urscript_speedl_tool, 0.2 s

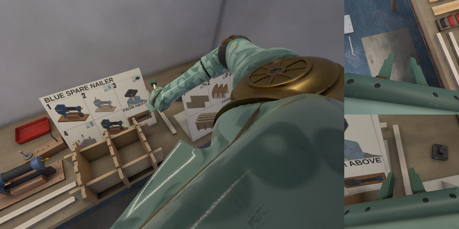R -72 604 545, -15 79 60, 85 -21 49, 33. L -499 546 -225, -58 82 0, 0 0 100, 33. Base. Head -54 52. Camera 727, 0 78 62, 100 0 0

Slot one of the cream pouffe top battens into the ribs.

speedl(in_tool([-0.177, -0.002, 0.154, 0.00, -0.49, 0.00]), a=5) # right
rq_move(156) # right
speedl(in_tool([0.000, 0.000, 0.000, 0.00, 0.00, 0.00]), a=5) # left
rq_move(178) # left
set_base([0.000, 0.000, 0.00])
set_head([0.00, 0.00])
